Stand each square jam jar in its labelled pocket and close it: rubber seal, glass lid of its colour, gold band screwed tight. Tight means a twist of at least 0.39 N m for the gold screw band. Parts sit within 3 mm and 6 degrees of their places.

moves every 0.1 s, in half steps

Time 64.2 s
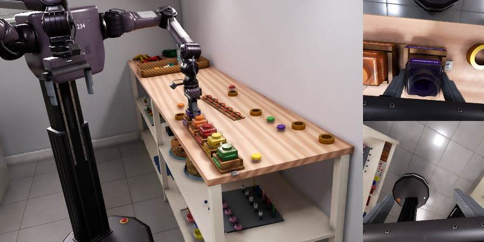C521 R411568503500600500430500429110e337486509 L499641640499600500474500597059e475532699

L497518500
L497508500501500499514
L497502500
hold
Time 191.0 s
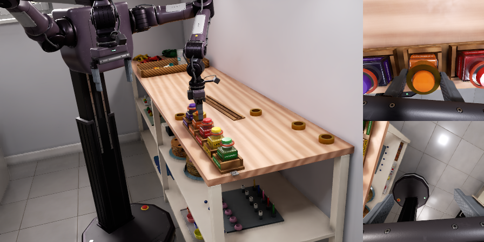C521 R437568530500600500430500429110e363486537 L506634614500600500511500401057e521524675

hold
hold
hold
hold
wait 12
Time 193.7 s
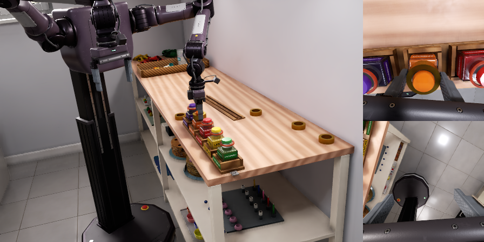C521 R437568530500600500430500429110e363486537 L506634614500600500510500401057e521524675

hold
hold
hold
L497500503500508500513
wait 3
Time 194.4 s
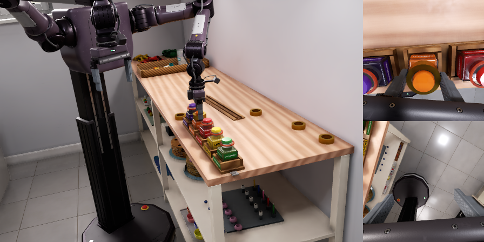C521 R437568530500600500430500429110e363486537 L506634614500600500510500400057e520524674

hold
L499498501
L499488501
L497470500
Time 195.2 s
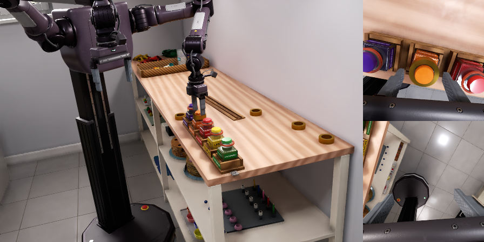C521 R437568530500600500430500429110e364486537 L506629614500600500547500412070e521524678

L499496501500392500500e501512504
L499496501500392500500
L499496501500392500500
L499496501500392500500
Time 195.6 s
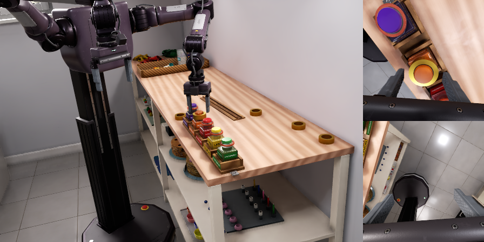C521 R437568530500600500430500429110e364486537 L506628614499600500597501475070e521527679

L499496501501392499500e500510500
L499496501501392499500
L497494500500392500500
L499494501500392500500
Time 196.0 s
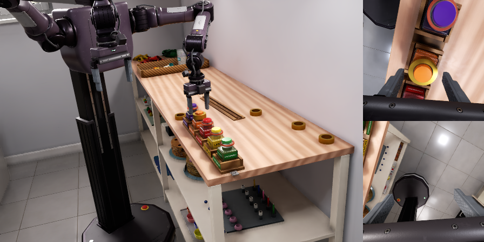C521 R437568530500600500430500429110e364486537 L506627614500600500584500554070e521530680

L497496503500394500500e500508497
L499496501500394500500
L507486507500406500506
L524468518501438499500
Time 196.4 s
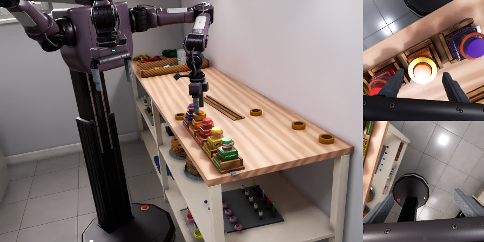C521 R437568530500600500430500429110e364486537 L507626615499600500522500598070e521531682

Re507500501 L543464531500462500500e497470531
L558482540500466500500e496470541
L566502545500464500500
L567516546500464500500
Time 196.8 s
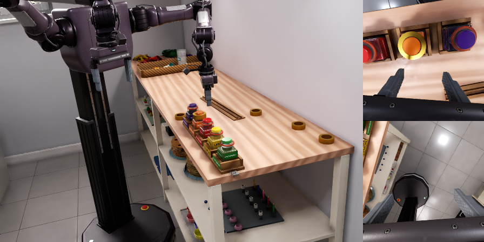C521 R437568530500600500430500429110e364486537 L519622622499600500493500600074e519527692

L567520546500464500500
L567522546501464499500
L566522545501464499500
L566520545499464499500
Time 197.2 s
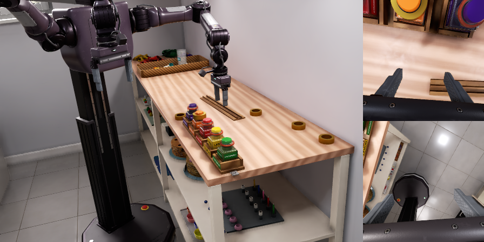C521 R438568530500600500430500429110e364486537 L534627632499600500466499594076e518530699

L566520545499464499500
L566522545501464499500
L567522543501464499500
L566522545500464500500e501502493
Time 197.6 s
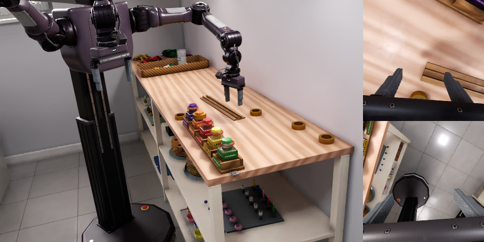C521 R438568530500600500430500429110e364486537 L549632642500600500441500581076e517532701

L564520543500464500500
L565518542500464497500
L564522543500464497500
L563526545500464500500
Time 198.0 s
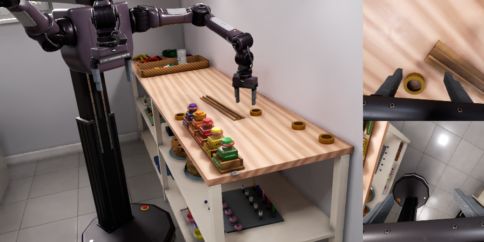C521 R438568530500600500430500429110e364486537 L564637652500600500421500561076e518534699

L558528540500464500500
L553534535501466499500
L537532525501474499500
L514516511
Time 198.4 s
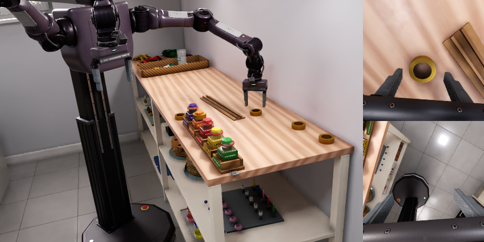C521 R438568530500600500430500429110e364486537 L576645660499600500408499540076e519539691

hold
L496496501499500499500
L496496501
hold
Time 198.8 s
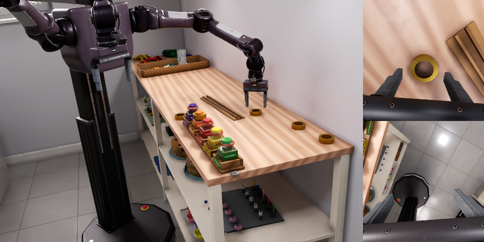C521 R437568530500600500430500429110e363486537 L577645660500600500408500539076e519540692

L497510500
L496536499
L493546499
L494532500
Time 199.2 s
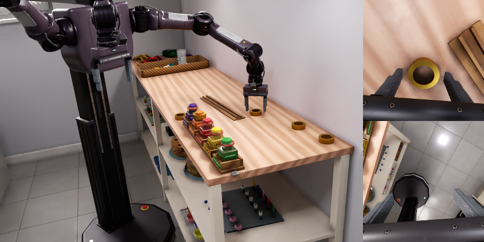C521 R438568530500600500430500429110e364486537 L576652660499600500408500539076e519543689

L496514501
hold
hold
hold
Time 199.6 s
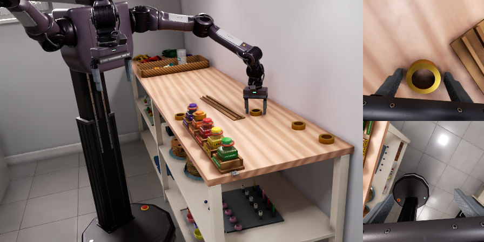C521 R438568530500600500430500429110e363486537 L576654660500600500408500539076e519545688

L497498500501500499460
L497498500500500500460
L496498499500500500460
L496498501500500500460
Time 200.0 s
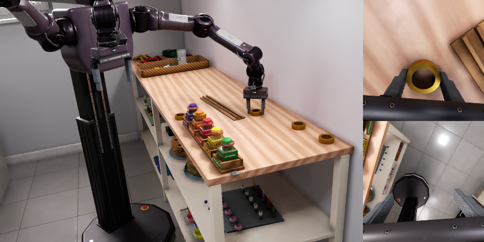C521 R438568530500600500430500429110e364486537 L576655660500600500408500539057e519545688

L494496500500500500490
L496496501500500500490
L497498500500500500490
L497498500
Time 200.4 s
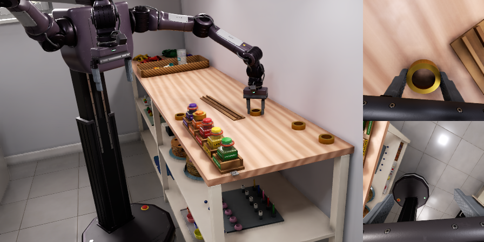C521 R438568530500600500430500429110e364486537 L576654660499600500408499539057e519545688

hold
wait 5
L494496500
hold
hold
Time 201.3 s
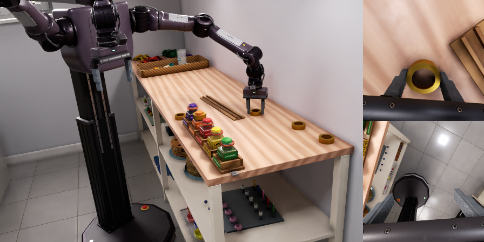C521 R438568530500600500430500429110e364486537 L576654660499600500408499539057e519545688

hold
L490470490501494499500
L481448476501488499500
L470450456500480500500
